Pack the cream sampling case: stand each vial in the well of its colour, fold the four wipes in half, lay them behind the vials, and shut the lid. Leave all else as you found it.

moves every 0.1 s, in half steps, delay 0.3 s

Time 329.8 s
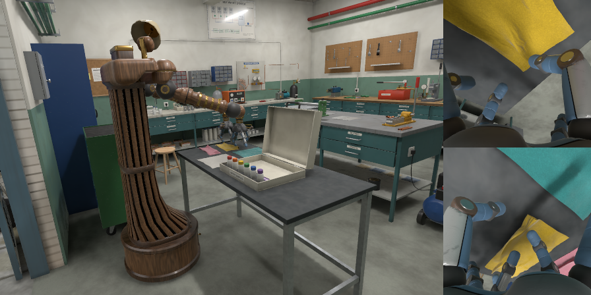C515 R535637788500600500404500474060t500460679i646500657m500540679r356500660e518552686 L508638831500600500407500463060t500540679i646500657m500460679r356500660e411544863

R498454500e507474505 L498454498
R500456498 L500456498
R498460498 L498462498
R496472497 L498470498
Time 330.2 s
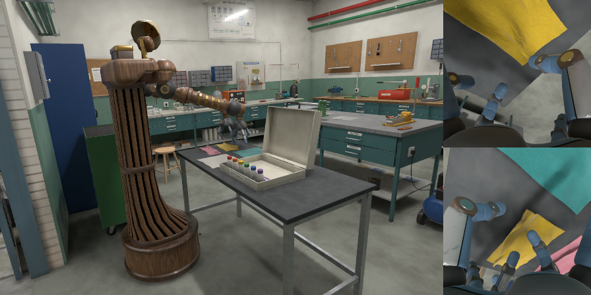C515 R535630788500600500403500474060t500460679i646500657m500540679r356500660e519549685 L508631831500600500407500463060t500540679i646500657m500460679r356500660e411539865

R500480498 L498478498
R500488498 L498490498
hold
hold
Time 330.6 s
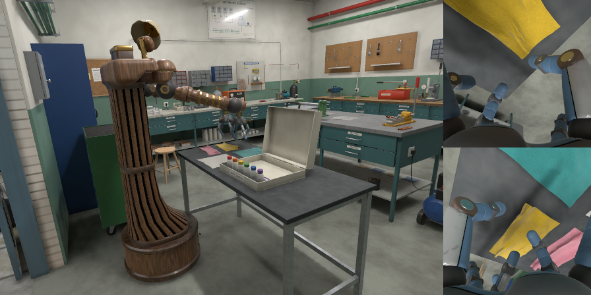C515 R535622788500600500404500474060t500460679i646500657m500540679r356500660e520545684 L508622831500600500407500463060t500540679i646500657m500460679r356500660e411535866

hold
hold
R490500499500506500500 L501498504500506498500
R482500499500512500500 L506498513500512498500
R474500500500518500500 L513498522500520500500
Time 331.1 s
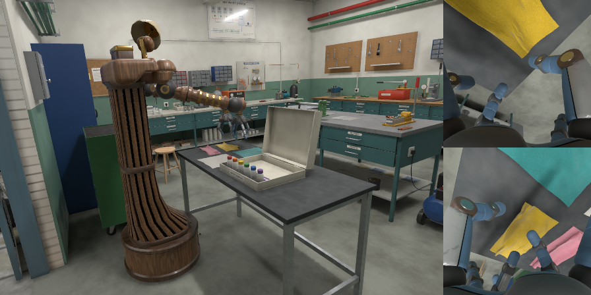C515 R535620788500600500404500474060t500460679i646500657m500540679r356500660e521544684 L508621831500600500407500463060t500540679i646500657m500460679r356500660e411535866

R466498499500526500500 L518498527500526500500
R460500500500532500500 L520498527502530500500
R457500504500534500500e495512509 L520498525502534500500
R459500506500534500500e494512513 L521498521500536500500
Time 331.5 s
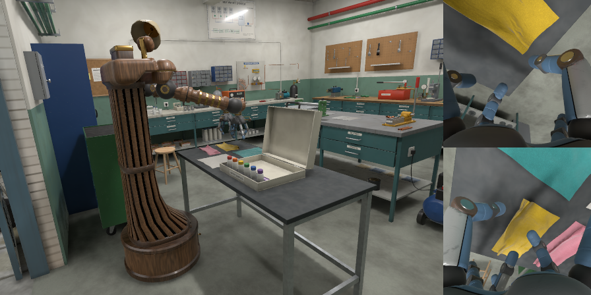C515 R531621788500600500401500485060t500460679i646500657m500540679r356500660e520546684 L511621835500600500403500475060t500540679i646500657m500460679r356500660e412534865

R460500508500534500500e494512515 L521498521500536498500
R458500510500536500500 L524498518502534498500
R458498512500536500500 L524498516502534500500e527492482
R457500514500534502500 L522498513500536500500e527494482
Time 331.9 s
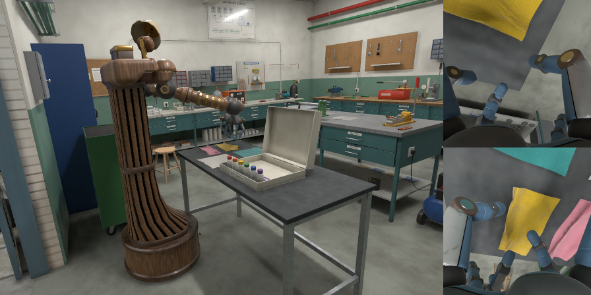C515 R524621789500600500400500508060t500460679i646500657m500540679r356500660e519549684 L515621840500600499400500498060t500540679i646500657m500460679r356500660e414534864

R457500516500534502500 L523498511500536498500e527500482
R459500518500536500500 L521500509502534498500e529504480
R458498522500536500500 L521498507502534500500e528502478
R458500524500534500500 L522498503500536500500e532500476
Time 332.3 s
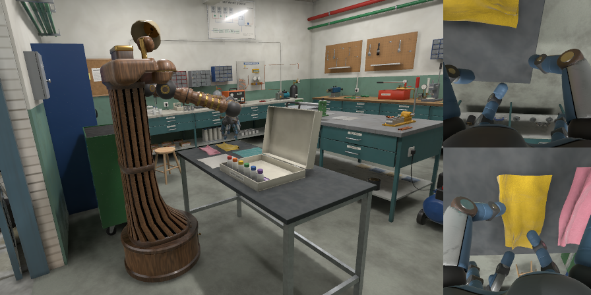C515 R514621792500600500406500535060t500460679i646500657m500540679r356500660e518552688 L520621844500600499403500525060t500540679i646500657m500460679r356500660e419532861

R460500524500534500500 L522498501500536498500
R462500527500536500500 L520498499502534498500
R461498529500534500500 L518498499502534500500
R466500527500530500500 L517498496500532500500
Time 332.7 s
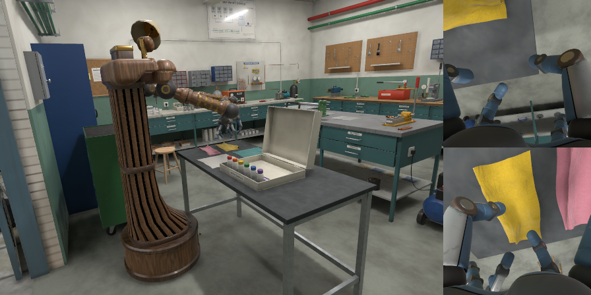C515 R505621798500600500420500559060t500460679i646500657m500540679r356500660e515555694 L526622846500600499414500551060t500540679i646500657m500460679r356500660e423531858

R472500524502528500500 L513500496500528498500
R477498519502522500500 L509498497502520498500
R484498512500514500500 L505498495502514500500
R491498505500506500500
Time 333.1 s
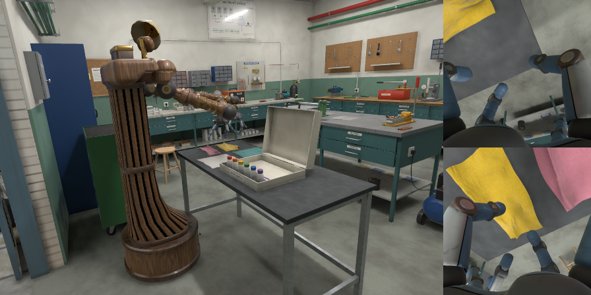C515 R498622804500600499438500578060t500460679i646500657m500540679r356500660e511558701 L530622846500600499430500572060t500540679i646500657m500460679r356500660e427532854

L500498498
R498498498
hold
B500499499
